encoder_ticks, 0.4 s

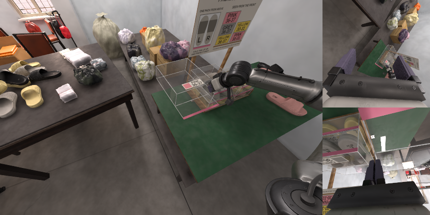R joints 52 97 -53 117 75 -63 38, 434 -538 239, 48 -11 -87, 21 98 -1, 2. L joints 129 38 -76 87 104 -91 86, 505 168 654, 55 -33 -76, 30 -77 56, 94. Torso joints 262. Base. Head -36 52. Camera 221 -44 661, 50 -36 -79, -59 -81 0
2638,3149,1445,3379,2901,1329,2485,2,3514,2484,1187,3039,3232,1012,3030,94,262,0,0,2048,1639,2639

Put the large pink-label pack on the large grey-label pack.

2695,3271,1375,3273,3066,1395,2256,0,3514,2483,1187,3039,3232,1011,3030,94,262,0,0,2048,1639,2641
